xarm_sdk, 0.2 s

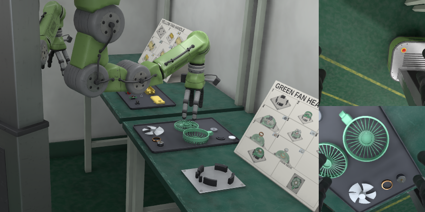R 497 -259 130, -1 0 -100, -90 -44 1, 119, tips 18 -67 147, 18 67 147, -18 67 147, -18 -67 147. L 406 426 156, 0 0 -100, 0 -100 0, 126, tips 18 74 147, 18 -74 147, -18 -74 147, -18 74 147. Base. Camera -843 -1190 745, 73 59 -35, 64 -76 5
right.set_servo_cartesian([497.3, -259.3, 129.7, 179.7, 0.5, -63.9])
right.set_gripper_position(799)
right.move_thumb(18.4, -67.2, 146.7)
right.move_index(18.4, 67.4, 146.8)
right.move_middle(-18.4, 67.4, 146.8)
right.move_ring(-18.4, -67.3, 146.9)
left.set_servo_cartesian([405.6, 426.0, 155.9, 179.9, 0.1, 0.0])
left.set_gripper_position(850)
left.move_thumb(18.4, 74.0, 146.6)
left.move_index(18.4, -74.1, 146.5)
left.move_middle(-18.4, -74.1, 146.5)
left.move_ring(-18.4, 74.1, 146.5)
base.move(0.0, 0.0, 0.0)

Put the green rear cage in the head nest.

right.set_servo_cartesian([508.8, -265.9, 105.1, 180.2, 0.1, -45.9])
right.set_gripper_position(800)
right.move_thumb(18.4, -67.4, 147.2)
right.move_index(18.4, 67.7, 146.8)
right.move_middle(-18.4, 67.7, 146.8)
right.move_ring(-18.4, -67.7, 146.8)
left.set_servo_cartesian([405.6, 426.1, 155.8, 179.9, 0.1, 0.0])
base.move(0.1, 0.1, 0.0)
